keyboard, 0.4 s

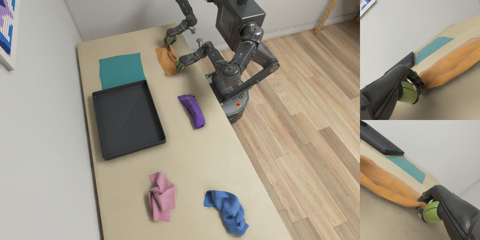R -70 1033 1253, -32 93 -16, -88 -36 -30, 0, tips 15 46 122, 21 58 125, 4 58 124, -12 54 122, -27 56 109. L 8 1034 1026, -37 92 -8, 88 38 28, 1, tips 16 -44 122, 20 -60 125, 4 -59 124, -13 -56 122, -27 -58 109. Base. Camera 1835, 0 85 52, 100 0 0

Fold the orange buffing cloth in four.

R> d1 r1 w1 i1 l2 thumb 0 -5 2 index 0 3 2 L> d1 r1 w1 i1 l3 x1
